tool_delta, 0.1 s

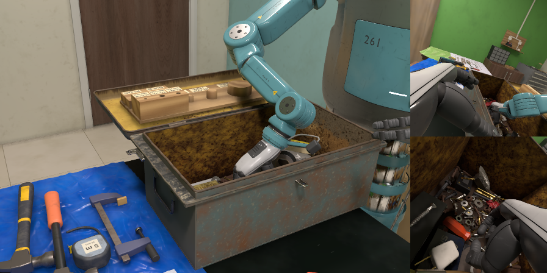R 117 550 768, 5 100 -5, -96 4 -28, 5, tips 18 32 106, 18 61 108, 6 44 74. L 357 316 683, -60 39 70, 79 12 61, 96, tips 15 12 123, 21 -106 124, 4 -106 125. Base. Camera 1321, 1 45 89, 100 -2 0

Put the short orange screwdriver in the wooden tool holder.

R500500507500500500501t500500500i500500500m500500500 B500500500
